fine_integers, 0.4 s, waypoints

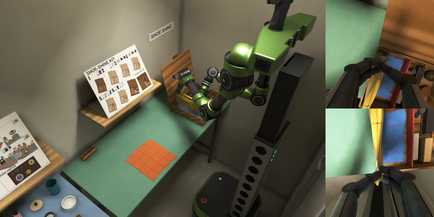R 408 -66 1051, 11 0 -99, 1 -100 0, 0, tips 0 -5 141, 12 6 144, -12 6 144. L 603 -63 1049, 27 8 -96, 26 -97 -1, 0, tips 0 5 142, 12 -6 144, -12 -6 144. Base. Camera -289 1229 2240, 47 -59 -66, -78 -63 0
40821,-6620,105085,-31331,-212,-1696,0,0,-537,14143,1151,616,14433,-1152,629,14367,60304,-6316,104935,-30415,-3972,-4426,0,0,510,14154,1152,-553,14411,-1151,-599,14385,0,0,0

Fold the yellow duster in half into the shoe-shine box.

40806,-7870,101514,-31398,-220,-1213,0,0,1097,13186,1152,-760,13760,-1151,-727,13710,60558,-7580,101388,-30420,-4202,-4516,0,0,-1103,13231,1151,777,13775,-1151,777,13702,-4,-5,0
